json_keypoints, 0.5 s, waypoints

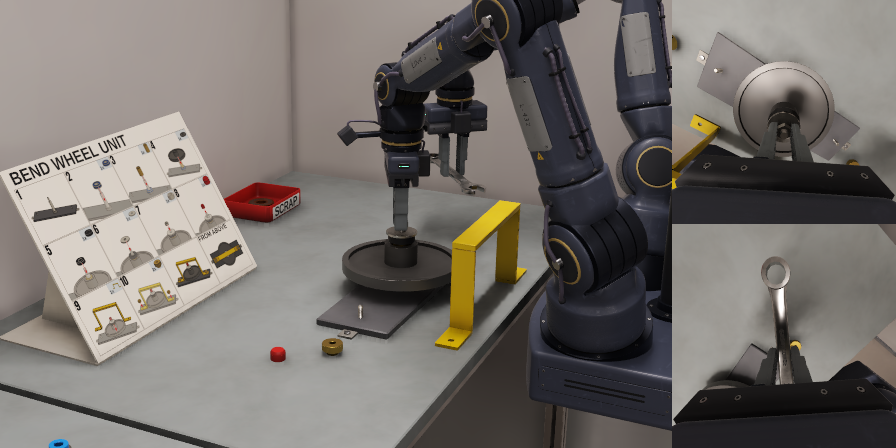R 413 -182 999, 0 -1 -100, -75 -66 0, 19. L 402 83 983, 0 0 -100, 47 -89 0, 18. Base. Camera -227 1544 1527, 43 -84 -33, -89 -45 -1
{"right": {"points": [413.3, -181.5, 1119.0, 428.1, -169.1, 998.9, 398.8, -195.1, 999.0]}, "left": {"points": [401.6, 83.2, 1102.7, 410.4, 66.3, 982.7, 392.7, 100.0, 982.7]}, "base": [0.0, 0.0, 0.000]}

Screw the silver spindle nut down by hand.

{"right": {"points": [412.9, -181.4, 1119.6, 424.2, -172.2, 999.6, 401.9, -192.0, 999.6]}, "left": {"points": [399.6, 82.2, 1103.0, 391.4, 71.1, 982.9, 407.9, 95.1, 983.1]}, "base": [-0.2, 0.1, 0.000]}
